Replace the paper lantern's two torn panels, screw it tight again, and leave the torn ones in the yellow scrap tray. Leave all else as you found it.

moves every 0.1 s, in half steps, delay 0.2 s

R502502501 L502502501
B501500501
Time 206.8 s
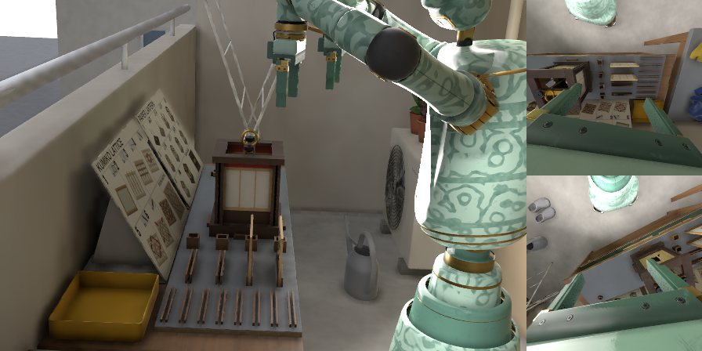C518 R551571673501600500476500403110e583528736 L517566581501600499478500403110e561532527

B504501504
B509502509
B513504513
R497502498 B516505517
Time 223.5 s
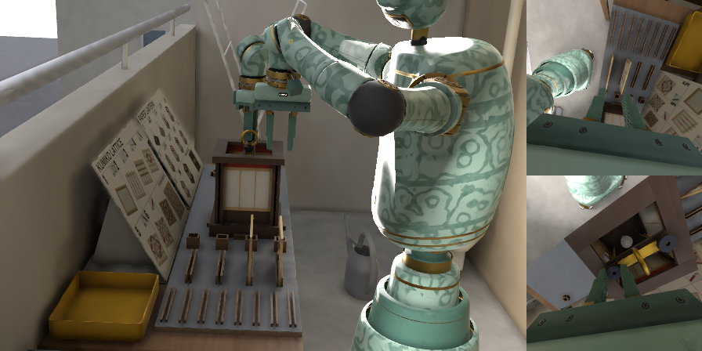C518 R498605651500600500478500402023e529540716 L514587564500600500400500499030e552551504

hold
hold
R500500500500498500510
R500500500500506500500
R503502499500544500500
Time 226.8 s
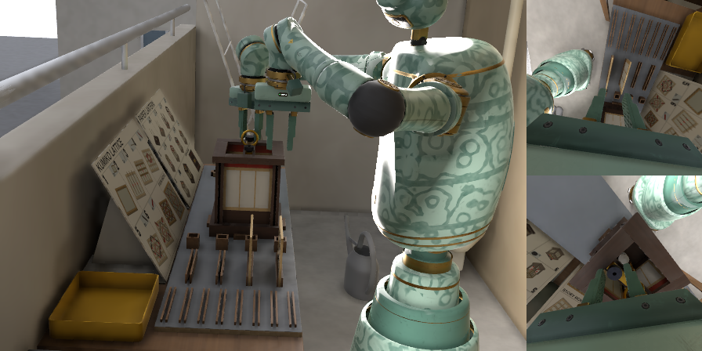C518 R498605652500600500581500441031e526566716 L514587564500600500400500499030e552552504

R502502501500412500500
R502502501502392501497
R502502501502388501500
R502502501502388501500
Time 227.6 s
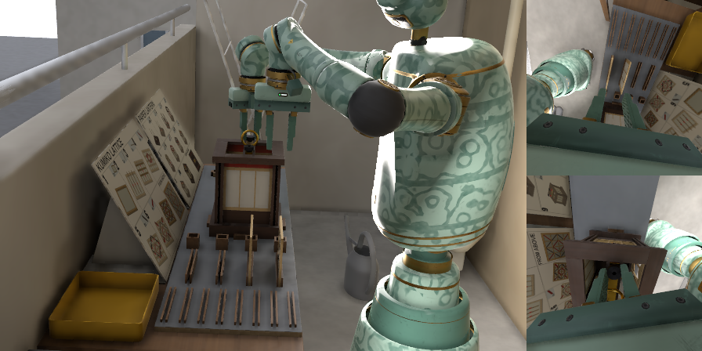C518 R498605651500600500591500541024e526559717 L514587564500600500400500499030e552552504

R502502501502388501500
R503502499502390501500
R503502499502388501500
R502502501500388500500
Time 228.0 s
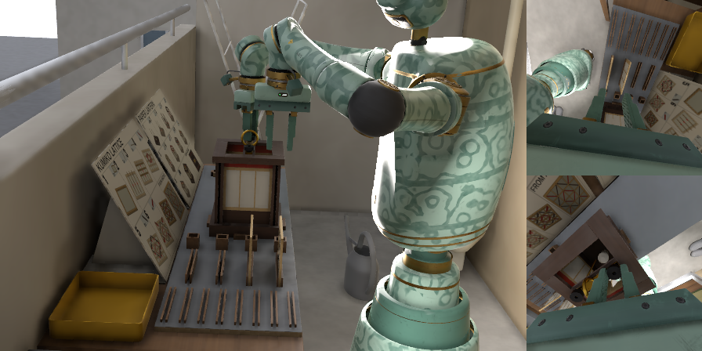C518 R498605651500600500531500595024e527553717 L514587563500600500400500499030e552552504

R502502501500390500500
R502502501502388501500e501490498
R502502501502388501500
R502502501500390500500
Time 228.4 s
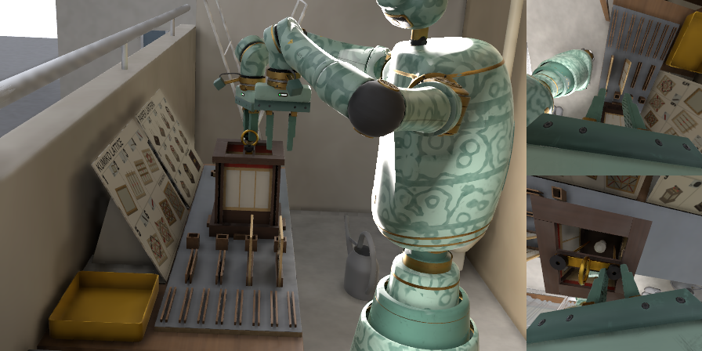C518 R498605651500600500450500587024e527549717 L514587563500600500400500499030e552552504

R500500500500390500500
R500500500500388500500
R500500500502388501500
R502500501502388501500
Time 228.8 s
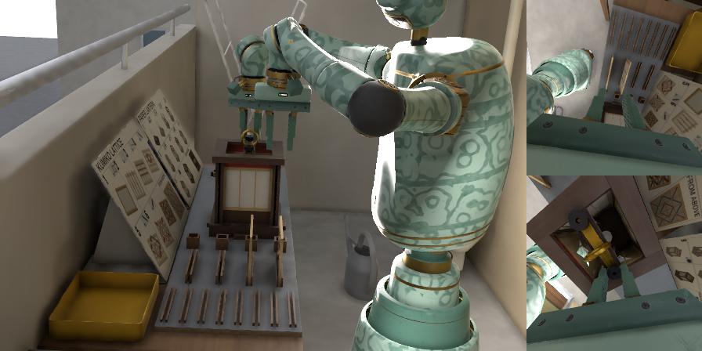C518 R498605651500600500402500521024e528546717 L514587563500600500400500499030e552552504

R500500500500390500500
R500500500500390500500
R500500500499388502500
R500500500502388501500
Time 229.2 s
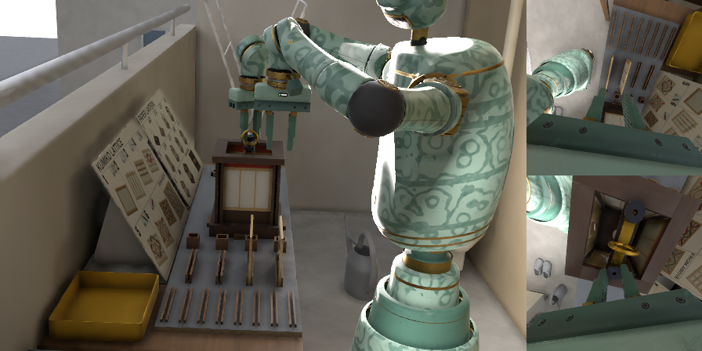C518 R498605651500600500419500442024e528542716 L514587563500600500400500499030e552552504

R500500500502396501500
R500500500500436500500
R500500500500478500500
hold
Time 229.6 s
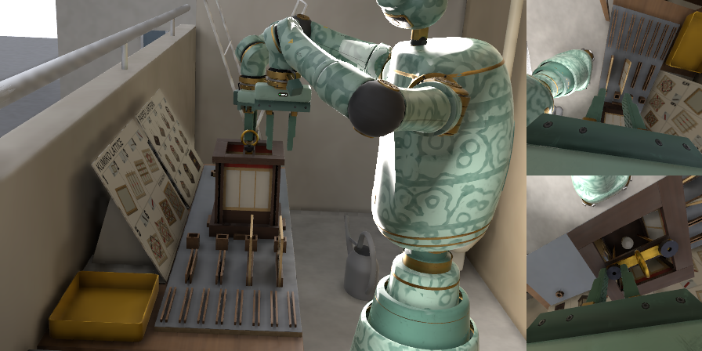C518 R498605651500600500487500401024e529540716 L514587564500600500400500499030e552552504

hold
R500502500499498502509
R500502500499504502500
R503502499500544500500
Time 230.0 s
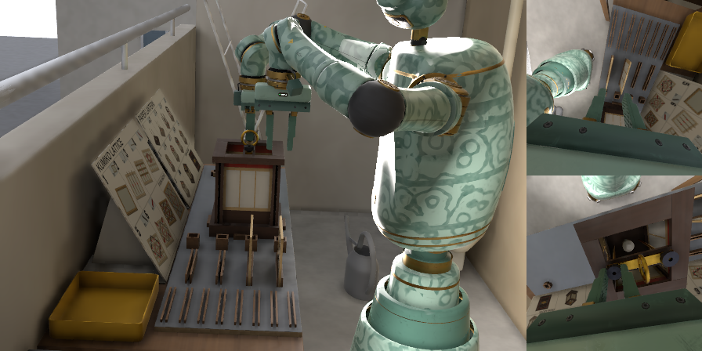C518 R498605651500600500497500400024e529540715 L514587564500600500400500499030e552552504

R503502499500588500500
R502504501500606500500
R502504501498610499500
R502502501498612499500
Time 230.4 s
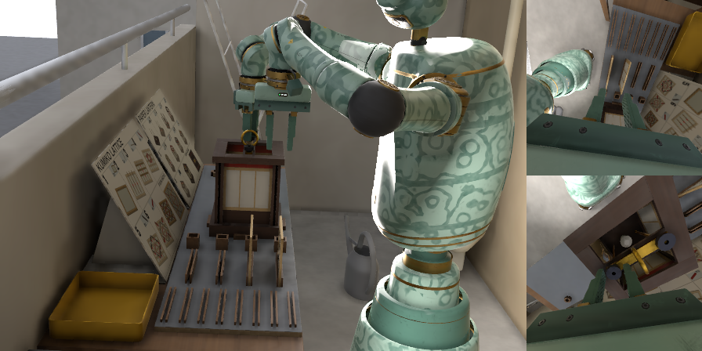C518 R498605651500600500456500410033e529540716 L514587563500600500400500499030e552552504

R500502500500612500500
R500502500500612500500
R503502499500610500500
R502502501498610499500
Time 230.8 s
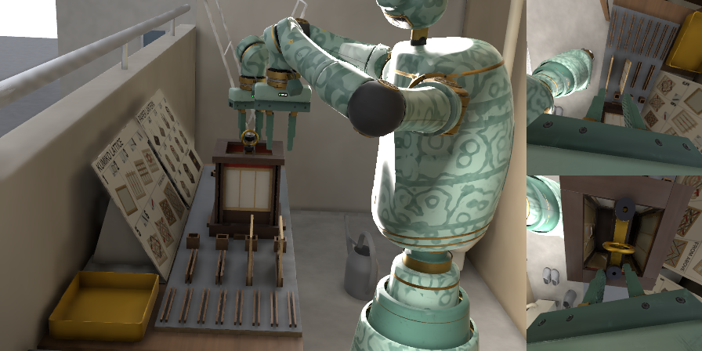C518 R498605651500600500404500473033e528543716 L514587564500600500400500499030e552552504

R500500500499612502500e497522505
R502502501500612500500
R502502501500610500500
R500502500500610500500
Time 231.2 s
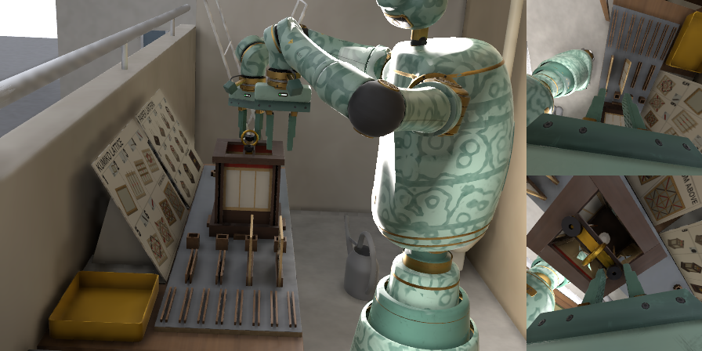C518 R498605651500600500415500553033e527547717 L514587564500600500400500499030e552552504

R501502498498610499500
R503502499498612499500
R502502501500612500500
R502502501500612500500
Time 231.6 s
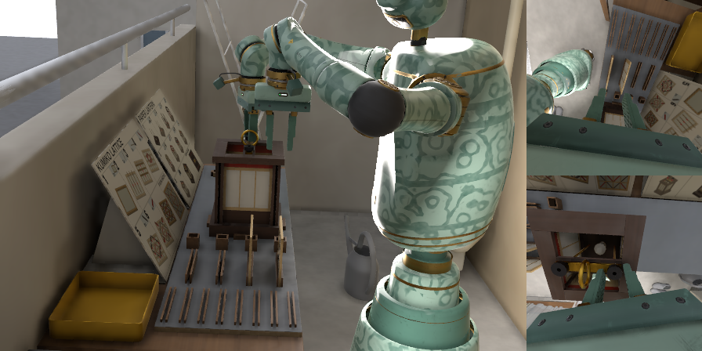C518 R498605651500600500482501598033e527551717 L514587563500600500400500499030e552552504

R500502500500610500500
R500502500500610500500
R503502499500612500500
R503502499498610499500
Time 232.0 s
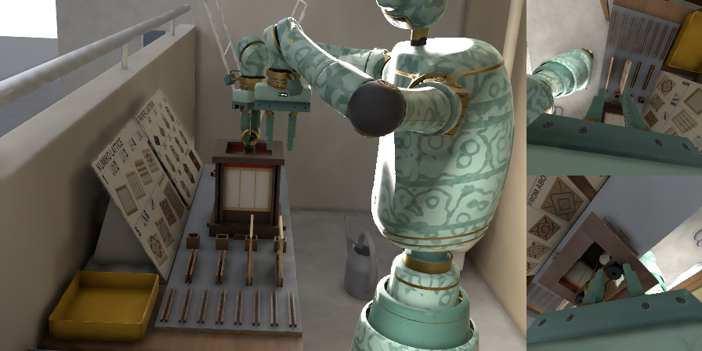C518 R498605652500600500561500579033e526555718 L514587564500600500400500499030e552552504

R500502500498610499500
R500502500501612498500
R503502499501610498500
R502502501500610500500e499532494
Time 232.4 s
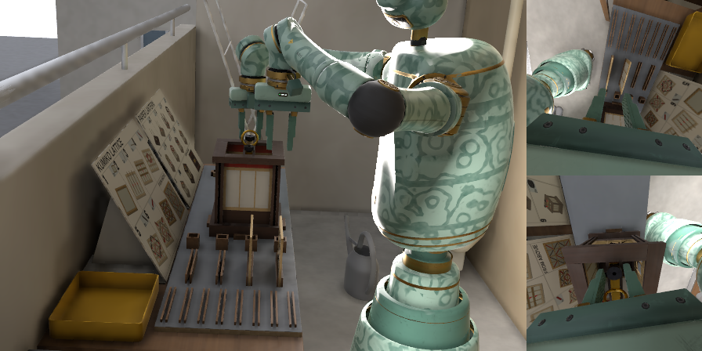C518 R498605651500600499600500508033e526560717 L514587564500600500400500499030e552552504

R502502501500604500489
R502502501498566499500
R500502500500518500500
R501502498500458500500
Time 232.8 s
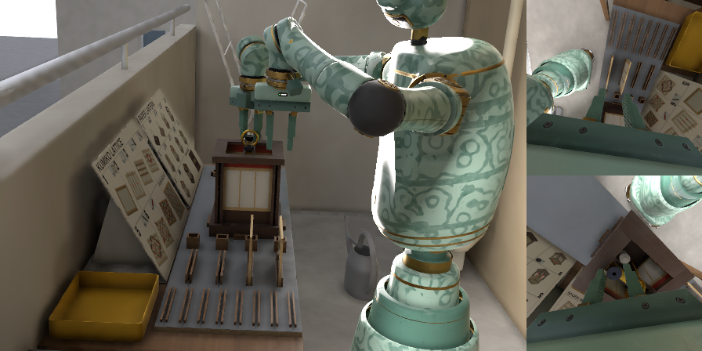C518 R498605651500600500577500436024e526566716 L514587564500600500400500499030e552551504

R501502498500412500500
R502502501500392500497
R502502501501388503500
R502502501501388503500
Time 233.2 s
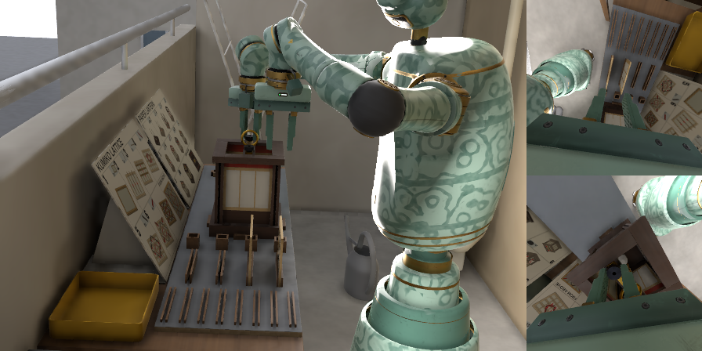C518 R498605651500600500595500470024e526564716 L514587564500600500400500499030e552551504

R502502501502388501500
R502502501502388501500
R502502501502390501500
R502502501502390501500
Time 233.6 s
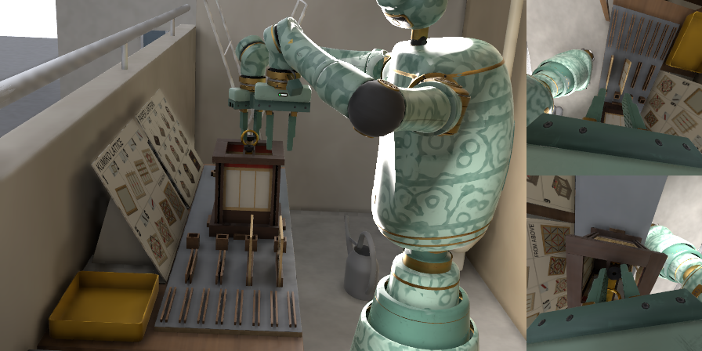C518 R498605651500600500586500551024e526558717 L514587563500600500400500499030e552551504

R502502501502388501500
R502502501500388500500
R502502501500388500500
R500502500502390501500
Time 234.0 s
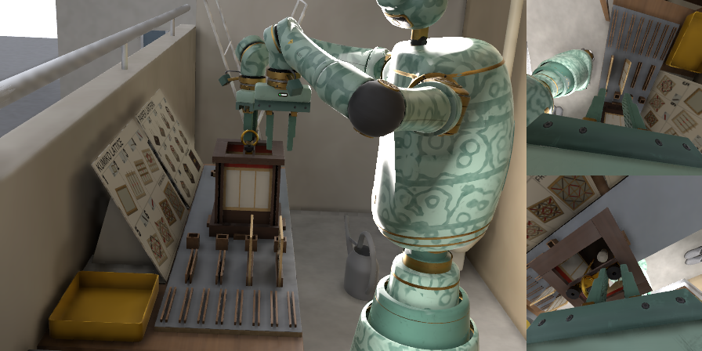C518 R498605651500600500520500598024e527553717 L514587563500600500400500499030e552551504

R500502500502390501500
R500502500502388501500e501490498
R502500501502388501500
R502500501500388500500
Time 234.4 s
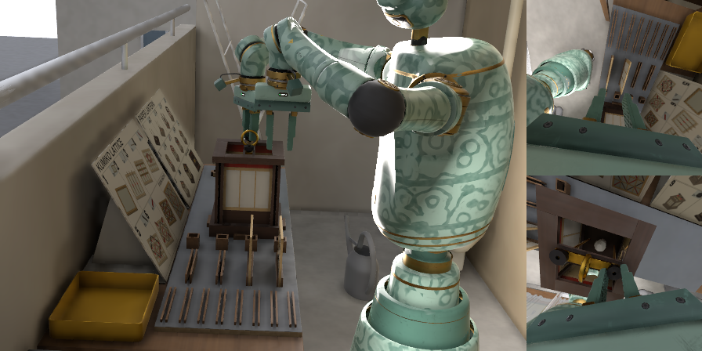C518 R498605651500600500441500581024e527548717 L514587564500600500400500499030e552551504

R500500500500390500500
R500500500499390502500
R500500500499388502500
R500500500502388501500
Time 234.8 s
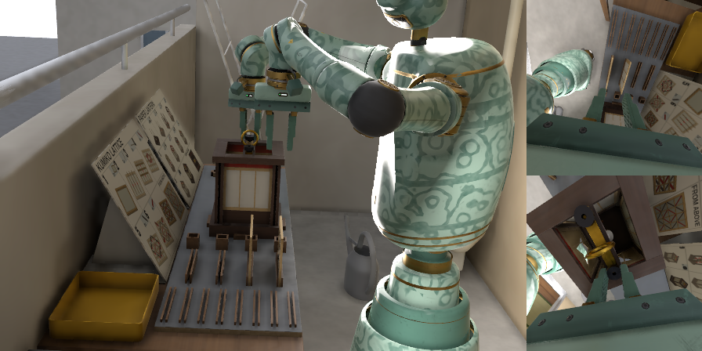C518 R498605651500600500401500511024e528546717 L514587564500600500400500499030e552552504

R500500500502388501500
R500500500502390501500
R500500500502390501500
R501500498500390500500
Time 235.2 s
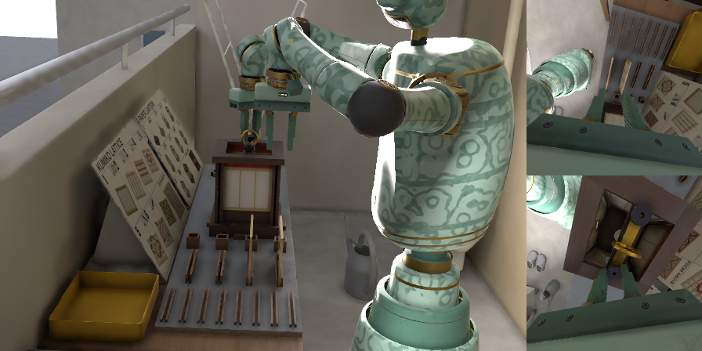C518 R498605651500600500426500433024e528542716 L514587563500600500400500499030e552552504

R501500498500396500500
R500500500502434501500
hold
R500500500500496500500
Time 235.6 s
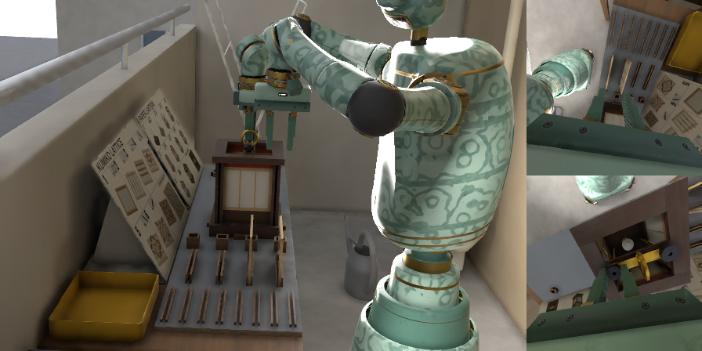C518 R498605651500600500493500400024e529540716 L514587564500600500400500499030e552552504

hold
hold
R501500498499500502509
R501502498499506502500
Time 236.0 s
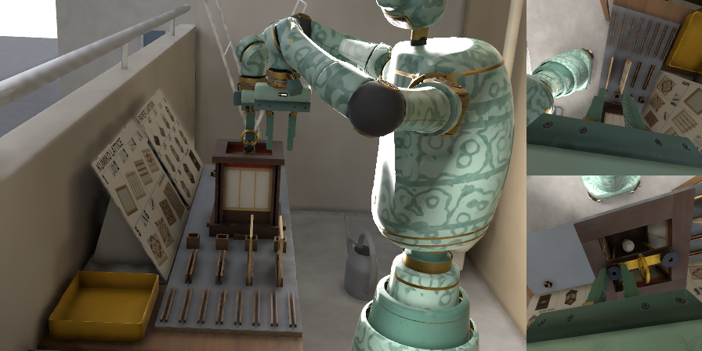C518 R498605651500600500498500400024e529539715 L514587564500600500400500499030e552552504

R502502501500544500500
R502504501500586500500
R502502501498608499500
R502502501498612499500
